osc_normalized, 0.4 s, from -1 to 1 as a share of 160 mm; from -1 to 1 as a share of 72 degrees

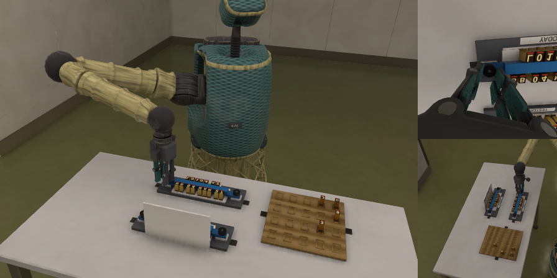R 532 -284 936, 1 0 -100, 63 78 1, 25. Base. Camera 1622 -179 1703, -87 4 -49, 3 100 2

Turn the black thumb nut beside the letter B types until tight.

[-0.061, -0.026, -0.001, 0.010, 0.000, -0.613, 0.66, 0.000, 0.000, 0.000]
